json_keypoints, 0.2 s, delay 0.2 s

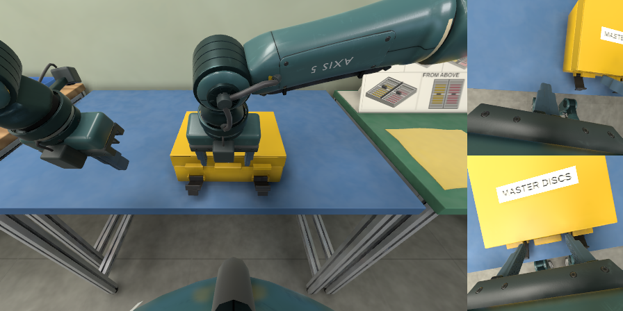R 403 16 912, 35 1 -94, 0 -100 -1, 78. L 373 214 931, 36 -15 -92, -12 -99 11, 0. Base. Head 0 42. Camera 113 0 1184, 74 0 -67, 0 -100 0
{"right": {"points": [361.4, 14.7, 1024.6, 402.8, 65.4, 912.7, 403.3, -32.9, 911.4]}, "left": {"points": [330.2, 231.7, 1041.6, 371.9, 204.1, 932.1, 374.2, 223.8, 929.8]}, "base": [0.0, 0.0, 0.000], "head": [0.000, 0.732]}

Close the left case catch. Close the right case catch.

{"right": {"points": [340.3, 10.8, 1034.7, 381.9, 61.5, 922.8, 382.3, -36.8, 921.7]}, "left": {"points": [330.1, 231.8, 1041.7, 371.7, 204.2, 932.1, 374.1, 224.1, 929.9]}, "base": [0.0, 0.2, 0.000], "head": [0.000, 0.731]}
